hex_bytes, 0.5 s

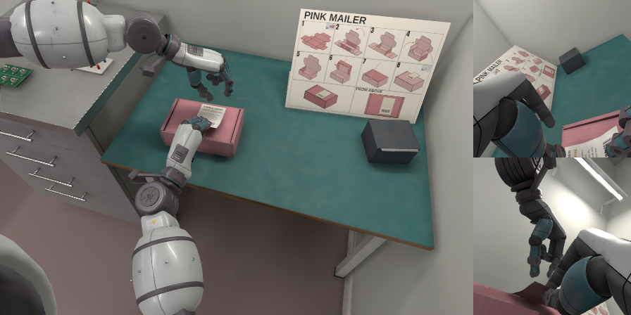R -93 641 562, 37 41 84, 32 -90 30, 0, tips 22 51 153, 25 66 154, 9 56 79. L -54 597 646, 25 97 2, -96 25 -9, 17, tips 22 -31 154, 23 -84 155, 9 -54 93. Base. Camera 740, 0 82 58, 100 0 0

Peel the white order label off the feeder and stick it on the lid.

7F17D27FE800800800FFF8008008008008008008008008008078549B2800800800DA6800800800800800800800800800800800800
